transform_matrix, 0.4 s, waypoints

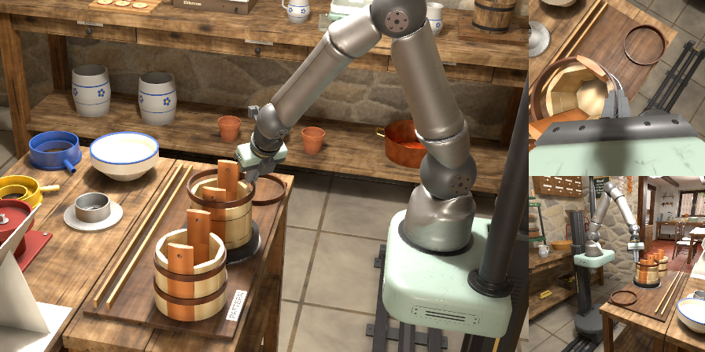R 477 -80 185, 28 -39 -88, -78 -63 3, 4. Base. Camera 187 1356 1042, 15 -85 -50, -98 -20 4
matrix: 0.560 -0.779 0.281 0.477 -0.676 -0.626 -0.388 -0.080 0.479 0.027 -0.878 0.185; gripper: 0.004
base: 0.000 0.000 0.000

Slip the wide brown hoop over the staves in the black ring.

matrix: 0.562 -0.774 0.292 0.477 -0.673 -0.633 -0.383 -0.081 0.481 0.019 -0.876 0.179; gripper: 0.000
